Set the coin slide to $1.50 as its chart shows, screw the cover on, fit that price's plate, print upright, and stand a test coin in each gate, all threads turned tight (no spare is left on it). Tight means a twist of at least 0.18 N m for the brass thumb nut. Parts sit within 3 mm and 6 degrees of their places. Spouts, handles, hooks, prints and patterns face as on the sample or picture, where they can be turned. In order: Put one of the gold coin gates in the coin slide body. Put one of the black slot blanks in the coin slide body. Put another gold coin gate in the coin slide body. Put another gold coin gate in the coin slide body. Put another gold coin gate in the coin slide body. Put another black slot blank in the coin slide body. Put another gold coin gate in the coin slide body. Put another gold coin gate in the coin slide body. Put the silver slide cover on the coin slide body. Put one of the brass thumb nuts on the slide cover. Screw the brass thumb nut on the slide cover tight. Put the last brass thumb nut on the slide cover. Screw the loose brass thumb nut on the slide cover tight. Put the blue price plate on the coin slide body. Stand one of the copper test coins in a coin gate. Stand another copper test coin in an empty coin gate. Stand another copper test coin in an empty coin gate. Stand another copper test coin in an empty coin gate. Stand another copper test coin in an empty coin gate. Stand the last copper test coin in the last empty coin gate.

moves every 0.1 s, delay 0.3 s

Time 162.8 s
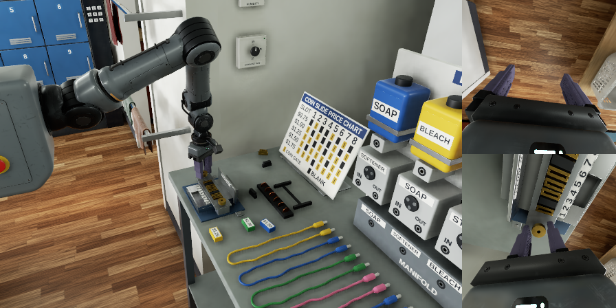C531 R472686526500600500457500410034e476556481 L280692566500600500407500463094e285658478

R500500500500447500500
R500500500500447500500
R500500500500446500500
R500500500500447500500
R500500500500447500500
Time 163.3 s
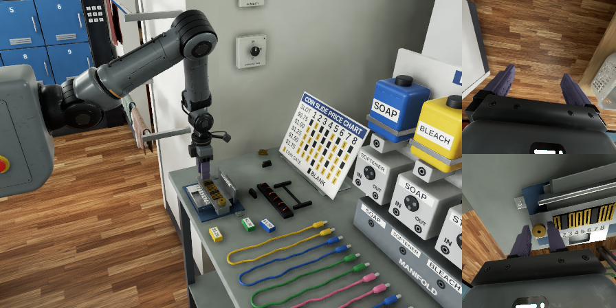C531 R472686526500600500554500416034e474552486 L280692566500600500407500463094e285658478

R500499500500447500500
R500499500500447500500
R500500500500447500500
R500500500500448500500e496496507
R500500500500453500500
